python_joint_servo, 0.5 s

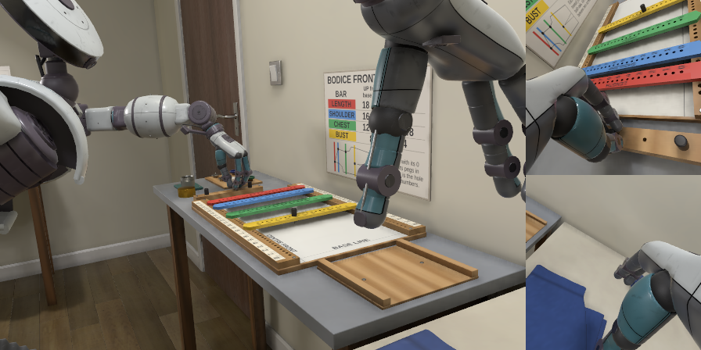R joints 64 137 -45 105 -34 41 150, 479 -710 268, 0 0 -100, 100 0 0, 119, tips 21 -14 152, 30 130 154, 6 130 155. L joints 108 86 -73 114 104 -55 -28, 634 408 39, 1 0 -100, -63 77 -1, 3, tips 21 -46 153, 30 -69 155, 5 -69 154. Torso joints 281. Camera 224 -984 363, 34 92 -20, 93 -36 -6
right.servo_j([1.121, 2.386, -0.785, 1.825, -0.594, 0.721, 2.626])
right.gripper.move(0.119)
right.move_thumb(0.021, -0.014, 0.152)
right.move_index(0.030, 0.130, 0.154)
right.move_middle(0.006, 0.130, 0.155)
left.servo_j([1.890, 1.497, -1.280, 1.988, 1.822, -0.965, -0.491])
left.gripper.move(0.003)
left.move_thumb(0.021, -0.046, 0.153)
left.move_index(0.030, -0.069, 0.155)
left.move_middle(0.005, -0.069, 0.154)
torso.move(0.281)

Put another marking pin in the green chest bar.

right.servo_j([1.119, 2.385, -0.784, 1.823, -0.594, 0.721, 2.627])
left.servo_j([1.924, 1.437, -1.229, 1.997, 1.787, -1.031, -0.390])
left.gripper.move(0.000)
left.move_thumb(0.022, -0.050, 0.151)
left.move_index(0.029, -0.065, 0.153)
left.move_middle(0.006, -0.067, 0.153)
